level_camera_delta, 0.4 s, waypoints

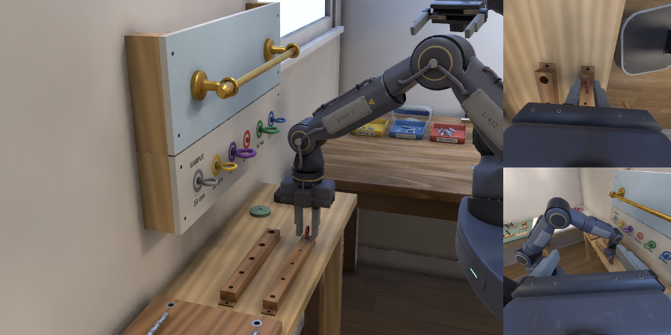R 405 180 1260, -60 35 -72, -76 2 64, 110. L 108 596 1139, 0 100 0, 93 0 -36, 24. Camera 638, -1 36 93, 100 3 0

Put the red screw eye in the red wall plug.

R500500500500500500500 L500500500500500500476
